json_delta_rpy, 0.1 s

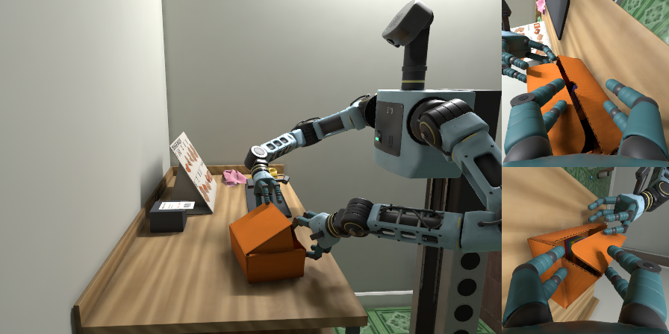R 451 -4 118, -17 83 -53, -11 52 85, 58, tips 19 -36 131, 19 38 131, -19 37 131, -19 -36 131. L 373 123 76, 42 -74 -53, -43 35 -83, 56, tips 19 36 131, 19 -36 131, -19 -37 131, -19 37 131. Base. Camera 547 1083 490, -3 -98 -22, -100 3 -1

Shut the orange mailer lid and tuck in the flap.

{"right": {"position": {"x": 0.0, "y": 0.8, "z": -0.4}, "rotation": {"roll": -0.8, "pitch": 0.0, "yaw": 0.0}, "grip": 0.59}, "left": {"middle": {"middle_x": 0.0, "middle_y": 0.0, "middle_z": -1.1}}}
